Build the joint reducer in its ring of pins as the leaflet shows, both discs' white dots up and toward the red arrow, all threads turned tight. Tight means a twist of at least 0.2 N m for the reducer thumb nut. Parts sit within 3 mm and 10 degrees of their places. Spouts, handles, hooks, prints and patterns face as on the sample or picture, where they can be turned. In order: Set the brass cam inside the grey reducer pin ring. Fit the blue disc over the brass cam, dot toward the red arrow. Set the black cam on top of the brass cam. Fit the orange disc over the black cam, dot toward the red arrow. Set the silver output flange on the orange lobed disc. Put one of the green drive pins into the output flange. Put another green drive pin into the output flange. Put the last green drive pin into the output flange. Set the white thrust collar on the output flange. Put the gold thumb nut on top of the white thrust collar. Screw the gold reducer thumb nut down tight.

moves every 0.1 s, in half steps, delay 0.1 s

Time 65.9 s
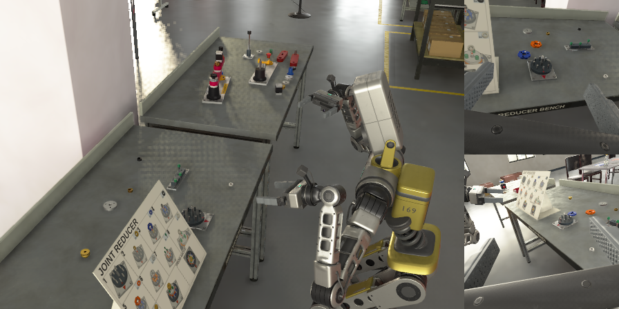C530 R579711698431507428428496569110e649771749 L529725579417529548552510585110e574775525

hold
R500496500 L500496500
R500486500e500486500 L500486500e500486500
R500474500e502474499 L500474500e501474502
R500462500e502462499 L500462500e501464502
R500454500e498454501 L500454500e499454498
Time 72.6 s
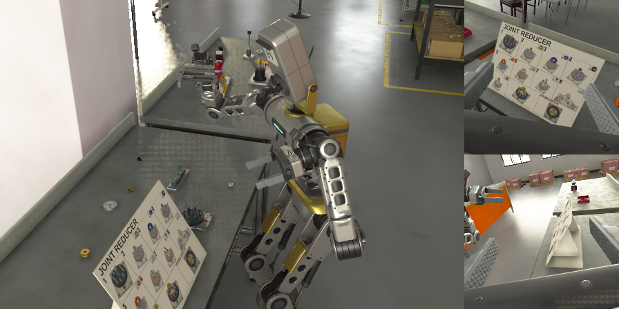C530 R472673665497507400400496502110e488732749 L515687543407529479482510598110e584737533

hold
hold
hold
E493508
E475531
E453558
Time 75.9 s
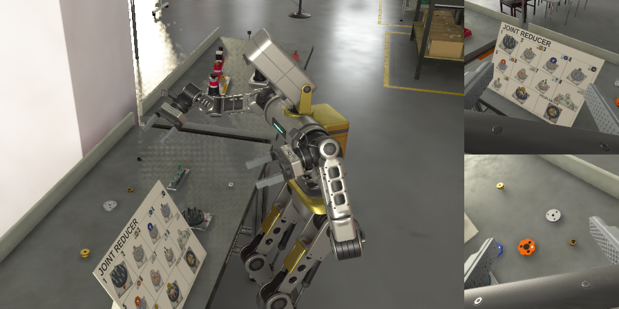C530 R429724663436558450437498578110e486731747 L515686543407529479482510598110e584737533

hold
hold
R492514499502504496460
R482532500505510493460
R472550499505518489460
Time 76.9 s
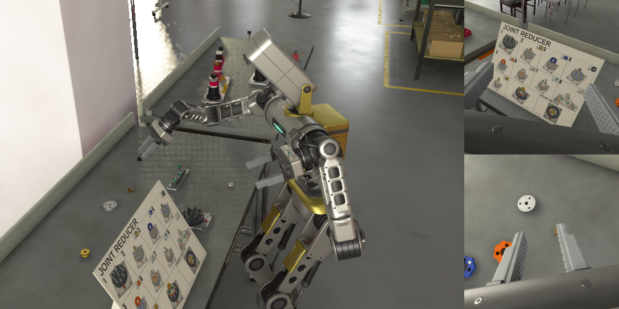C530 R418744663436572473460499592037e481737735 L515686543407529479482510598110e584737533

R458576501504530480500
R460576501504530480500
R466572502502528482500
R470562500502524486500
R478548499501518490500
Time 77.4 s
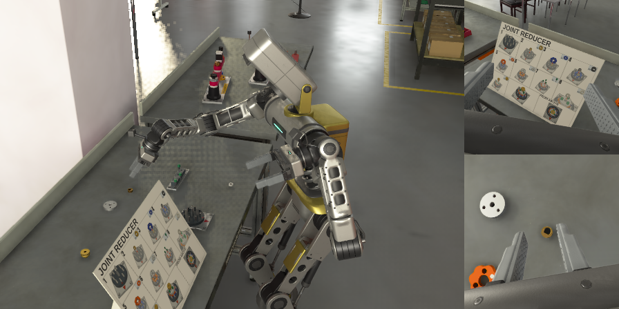C530 R407764663445583493487500599037e478740722 L515686543407529479482510598110e584737533

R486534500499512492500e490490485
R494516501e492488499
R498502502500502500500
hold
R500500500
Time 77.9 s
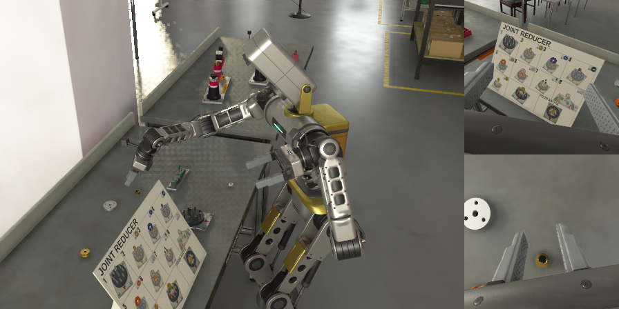C530 R403772663450587498497500600037e476739718 L515686543407529479482510598110e584737533

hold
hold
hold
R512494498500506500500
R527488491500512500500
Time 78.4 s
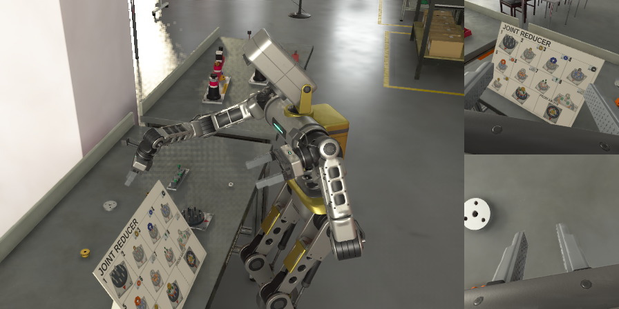C530 R403772663450586499497500600037e476739718 L515686543407529479482510598110e584737533

R544490485500516500500e498496502
R557496481500522500500e493486505
R561500481500524498500e492482503
R557504483500522498500e490482497
R542508487500516500500e494490497
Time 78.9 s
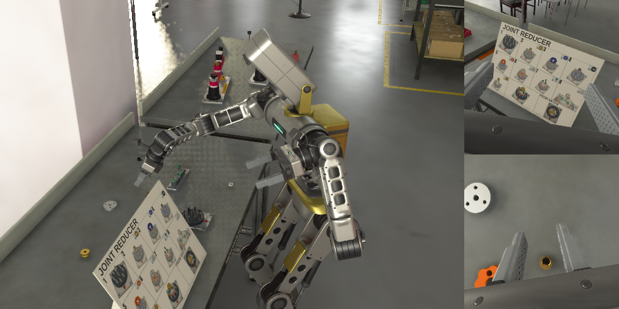C530 R416770659450586507513500599037e475738718 L515686543407529479482510598110e584737533

R527510491500512500500e497496496
R513508496
hold
R500500500
hold
R500502500
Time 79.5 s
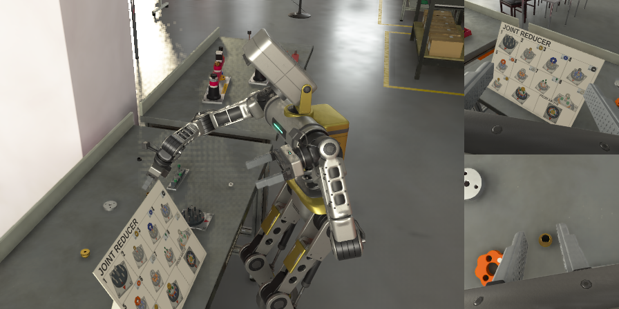C530 R422772657451586512523500597037e474736717 L515686543407529479482510598110e584737533

R500512500
R502524500498502500500e500498504
R502532500e497492506
R500534500
R500530500
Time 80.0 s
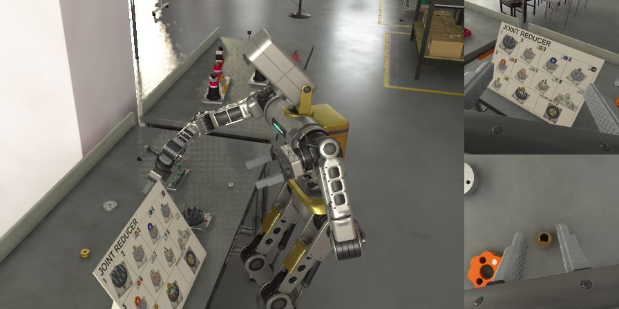C530 R422777657451587512524500597037e474736718 L515686543407529479482510598110e584737533

R500522500
R500512500
hold
hold
hold
R500498500500500500476
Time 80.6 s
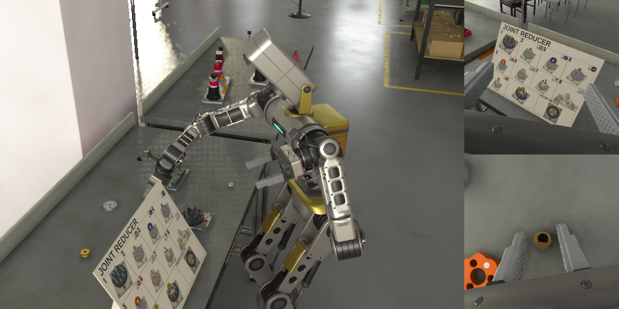C530 R422781657451587511523500597037e475737718 L515686543407529479482510598110e584737533

hold
R500500500
hold
R500494500500498500500
R500482500500492500500
R500468496500482500500
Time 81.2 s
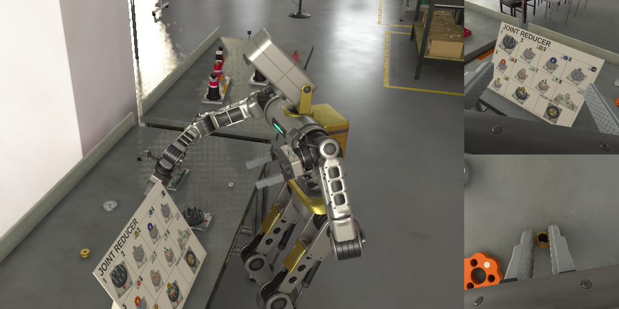C530 R422781657451587511523500597019e475737718 L515686543407529479482510598110e584737533

R505458495502472500500
R509454489500466500500
R514454486500464500500
R519456480500462500500
R523460477500462500500
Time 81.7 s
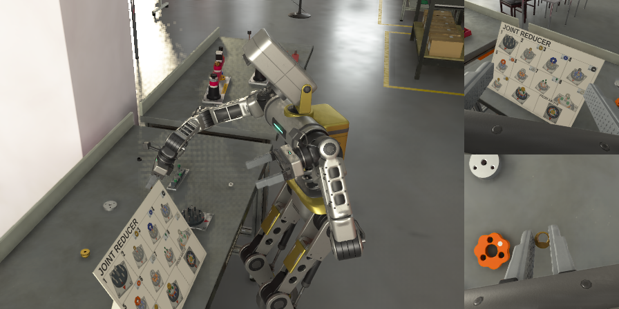C530 R424770655450586498497500600019e474732724 L515686543407529479482510598110e584737533

R530468471500462498500
R532474468500462498500
R534478466500462500500
R538484467500462500500
R541488465500462500500
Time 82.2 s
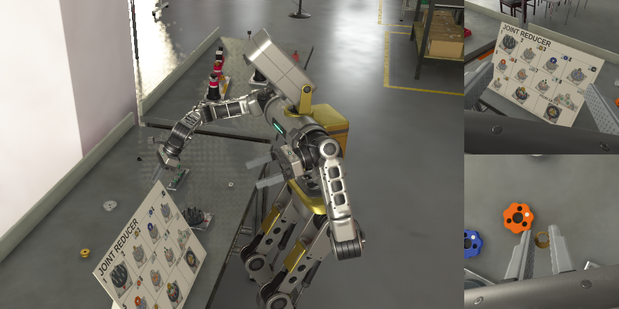C530 R432762647454587481462500592019e473729726 L515686543407529479482510598110e584737533

R539492465500462500500
R539494465500462500500
R541496465500462500500
R543498463498462500500
R541500465498462500500
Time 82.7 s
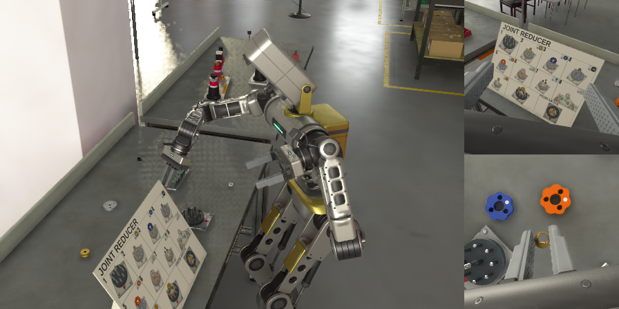C530 R443759637463587466431500573019e473728726 L515686543407529479482510598110e584737533

R541502465500462498500
R541502465500462498500
R541502465500462500500
R543502465500462500500
R543504465500462500500
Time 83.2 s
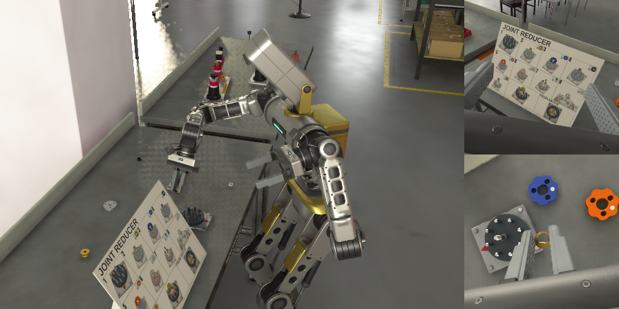C530 R455760628478587455410500544019e472729723 L515686543407529479482510598110e584737533

R540506467500462500500
R538510469500464500500
R536512470498466500500
R529516477498472500500
R518516486500478500500
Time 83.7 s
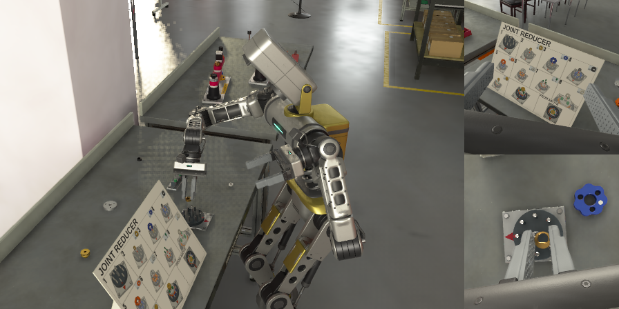C530 R466762619495587450401500510019e472730717 L515686543407529479482510598110e584737533

R509512493500486500500
hold
R500502500500500500500
hold
hold
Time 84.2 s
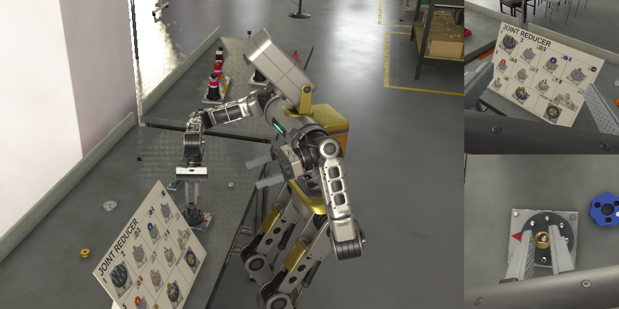C530 R468764617501586450400500499019e472731715 L515686543407529479482510598110e584737533

R502502502
R501504504
R502510502
R500516500502498500500
R500522500
R500524500500500500500
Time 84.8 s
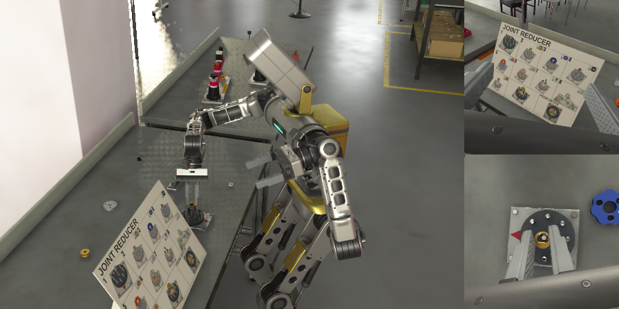C530 R468766617501587450400500499019e472732716 L515686543407529479482510598110e584737533

R500522500
R500516500
R500510500
hold
hold
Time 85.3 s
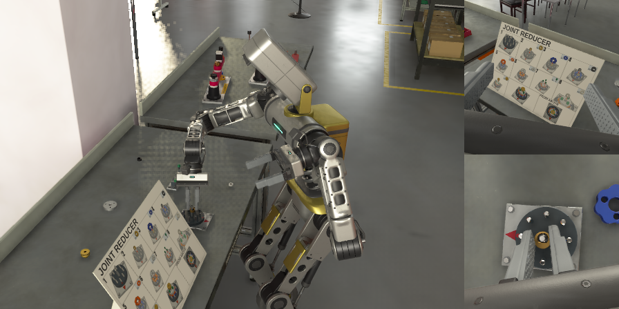C530 R468771617501587450400500499019e473734716 L515686543407529479482510598110e584737533

hold
R500500500
R498504500500502500500
R498506500500504500500
R500508500
R500510500
R500512500
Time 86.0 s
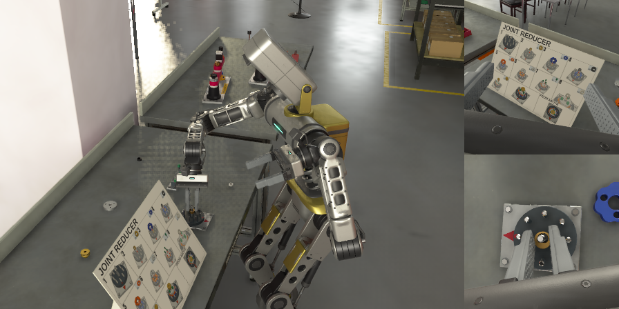C530 R468773617500587450400500500019e473735716 L515686543407529479482510598110e584737533

R500510500
R500510500
R500510500
R500510500
R500508500
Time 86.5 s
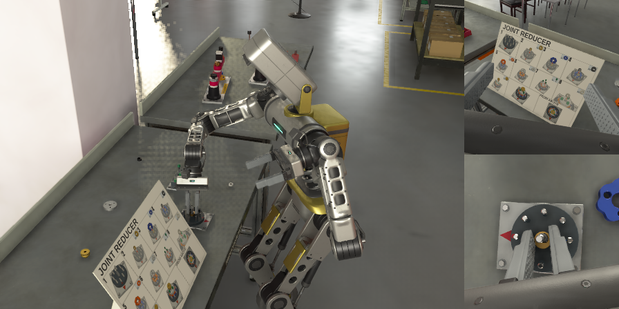C530 R468775617500587450400500500019e474736716 L515686543407529479482510598110e584737533

hold
hold
R500504500500500500510
R500504500500500500506
hold
hold
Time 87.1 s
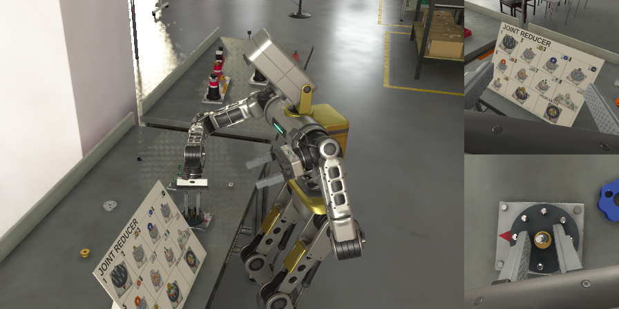C530 R468776617500587450400500500024e474737716 L515687543407529479482510598110e584737533

R500490500
R500472500
R496452501502502500500
R489438505504504500500
R481442508508510499500
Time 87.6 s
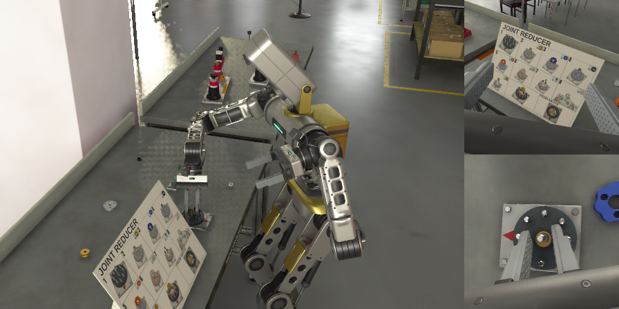C530 R468771617499587450400500501025e473734716 L515686543407529479482510598110e584737533

R472464511514518498500
R467484510520524499500
R465496510523528497500
R463502505523528495540
R462506501521526495540
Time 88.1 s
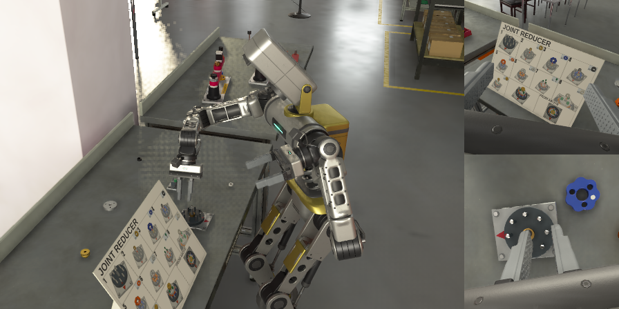C530 R460762620493593464402500519025e469727710 L515686543407529479482510598110e584737533

R463510493521526495530
R463512489521528493500
R464512485521528493500
R466510482519526492500
R469508478519526490500
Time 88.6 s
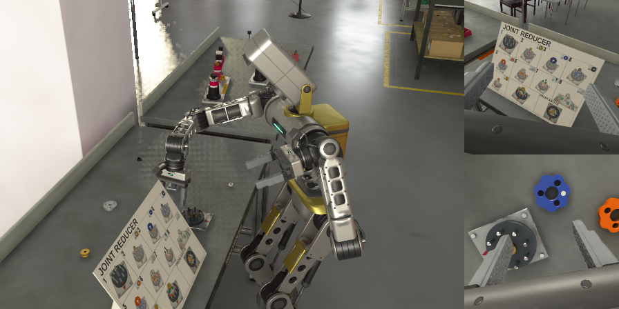C530 R450765618493599485410500543072e468722696 L515686543407529479482510598110e584737533

R469502476520528488500
R469508474515522492500
R466522467506510497500
R471536470
R484538484
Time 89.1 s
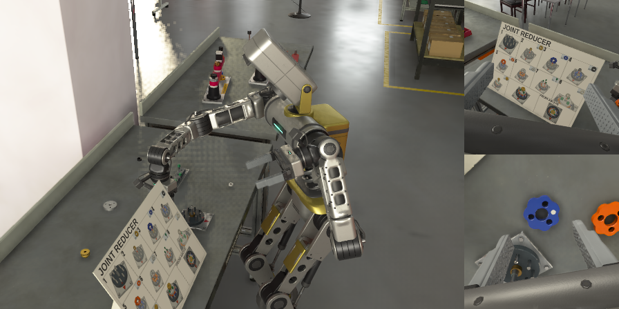C530 R442768611501600500420500560072e473717675 L515686543407529479482510598110e584737533

R495530495
hold
hold
hold
R500512500
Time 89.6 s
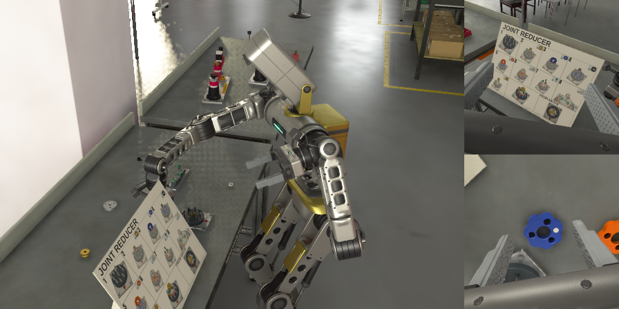C530 R440774608500600500420500560072e475718672 L515686543407529479482510598110e584737533

R500524500
R500530500
R500532500
R500528500
R500522500
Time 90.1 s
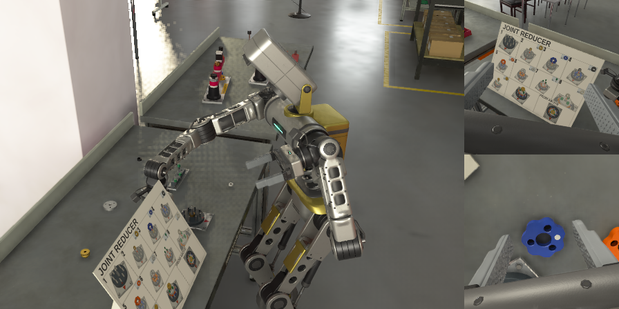C530 R440780608500600500420500560072e476721671 L515686543407529479482510598110e584737533

hold
hold
R500500500
hold
R500500500500500500477
hold
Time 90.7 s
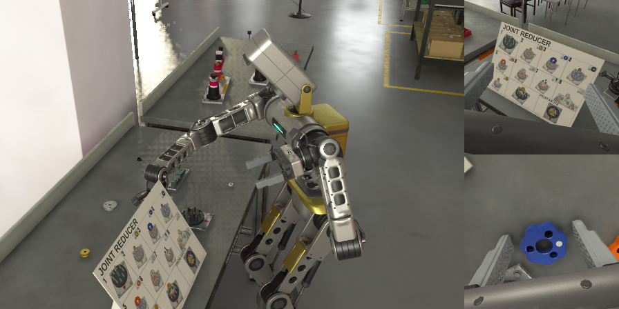C530 R440783608500600500420500560072e476722671 L515686543407529479482510598110e584737533

hold
hold
R500496500
R500478500
R500456500
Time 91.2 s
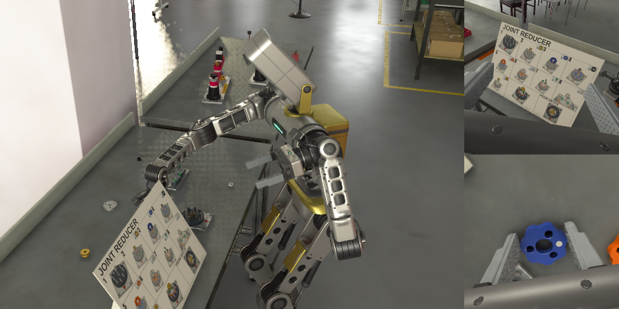C530 R440782608500600500420500560055e476722671 L515686543407529479482510598110e584737533

R501430506
R506414515
R516414534
R524428551500498498500
R521458545500484498500
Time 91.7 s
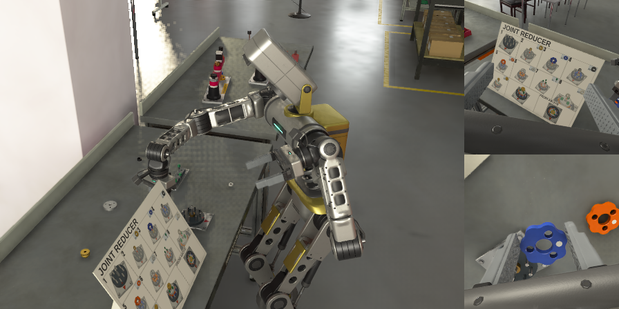C530 R442762614499600500420500560055e471715678 L515687543407529480482510598110e584737533

R513486524500470498500
R511500511502462500500
R509500509502462500500
R509500511500462500500
R509502511500462500500
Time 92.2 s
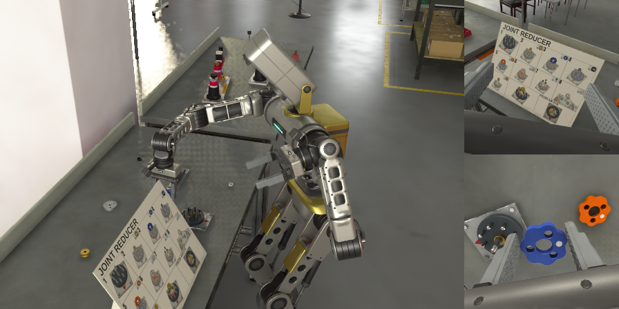C530 R445758620500600500406500534055e468714687 L515686543407529479482510598110e584737533

R509502511500462500500
R507502511500462498500
R507502511500462498500
R509502511500464500500
R509502511500464500500
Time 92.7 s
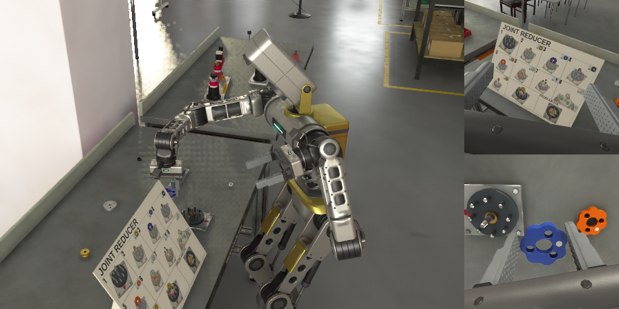C530 R447759623500600500400500498055e467714691 L515686543407529479482510598110e584737533

R509502511500462500500
R509502511500462500500
R509502511500462500500
R509502511500462500500
R508502513500464500500
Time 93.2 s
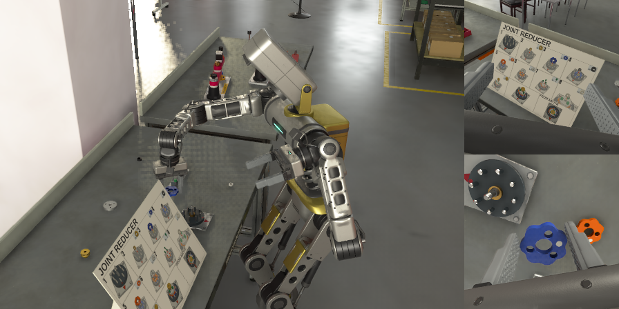C530 R450759626500600500407500463055e467714695 L515686543407529479482510598110e584737533

R508504513500464500500
R508504513500462500500
R506502513500462500500
R506502513500462500500
R509502511500462500500
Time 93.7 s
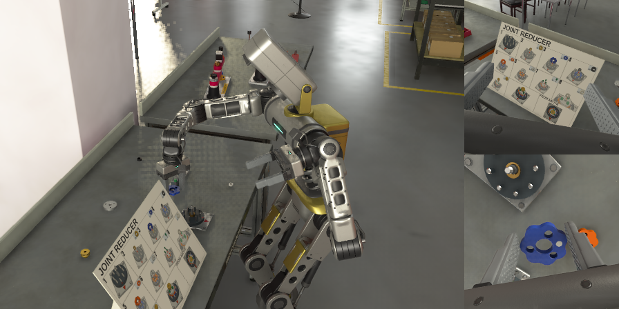C530 R452760629500600500426500433055e466714699 L515686543407529479482510598110e584737533

R508504513502464500500
R508504513502464500500
R506502513500462500500
R506502513500462500500
R508504513500462500500
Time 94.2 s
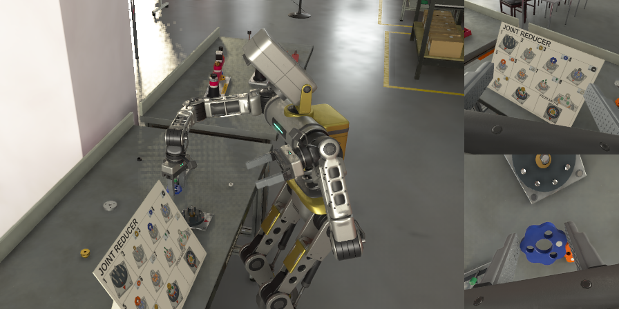C530 R454761633500600500454500411055e466714703 L515686543407529479482510598110e584737533

R509506511500462498500
R508506513500464498500
R509506511500464500500
R509506509500462500500
R507508505500462500500
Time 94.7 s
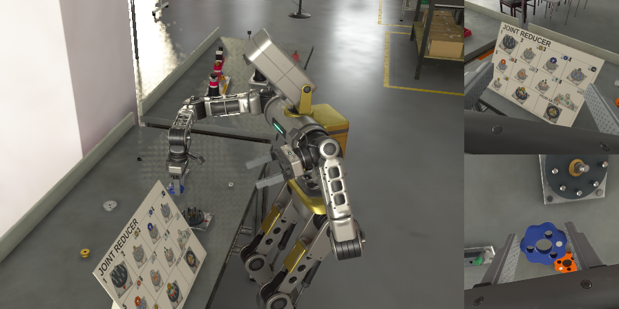C530 R457763636500600500488500401055e466715707 L515686543407529479482510598110e584737533

R508508501500462500500
R508506499500462500500
R506506497500462500500
R505504495500464500500
R507502493500464500500
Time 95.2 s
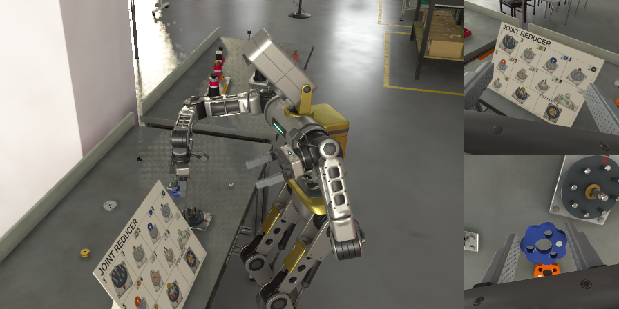C530 R458765636500600500524500403055e466715708 L515686543407529479482510598110e584737533

R507500493500462500500
R505498493500462500500
R505498493500462500500
R505498493500462500500
R505496493500462502500
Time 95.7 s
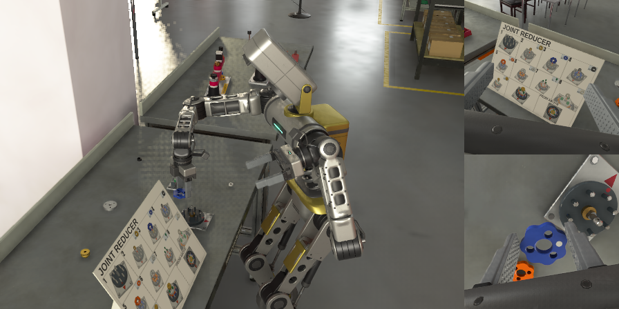C530 R460764634500600500557500418055e466714706 L515686543407529479482510598110e584737533

R505496493500464502500
R505496493500464500500
R505496493500462498500
R505496493500462500500
R505494493500462500500
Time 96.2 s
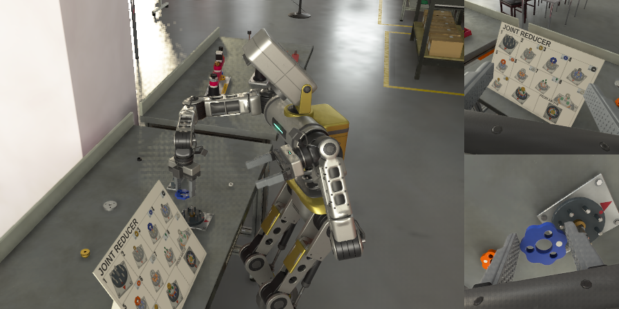C530 R461763632500600500582500443055e466713704 L515686543407529479482510598110e584737533

R505494493500462500500
R505494491500464500500
R515488476500472500500
R527486461500480500500
R531514460500488500500
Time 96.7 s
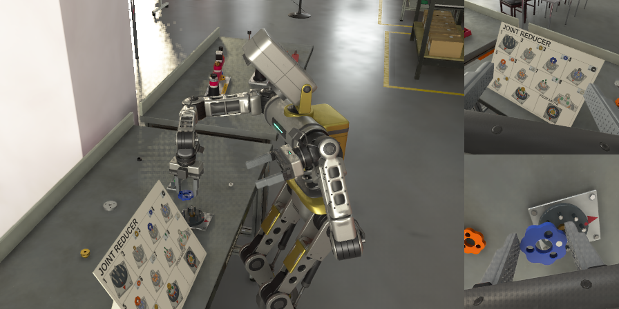C530 R464761628500600500596500471055e466712701 L515686543407529479482510598110e584737533

R527546465
R517540480
hold
hold
hold
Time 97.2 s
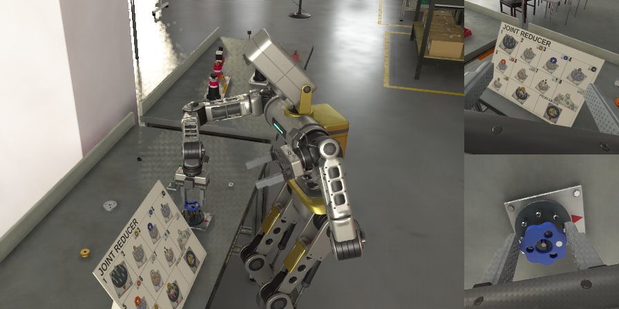C530 R469767622500600500597500474055e467714694 L515686543407529479482510598110e584737533

R498518500
R500532500
R500524500
hold
hold
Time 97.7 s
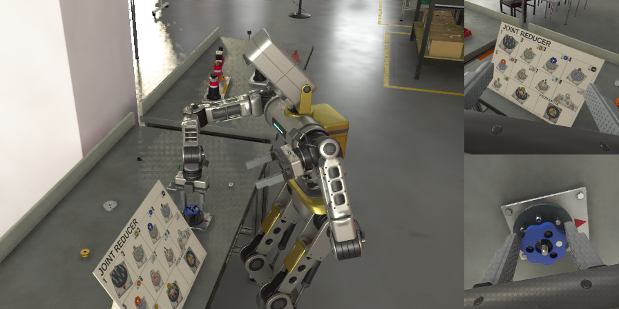C530 R469772622500600500597500474055e467717694 L515686543407529479482510598110e584737533

hold
R500502500
R500504500
R500508500502502500500
R500510500
R500510500
R500510500
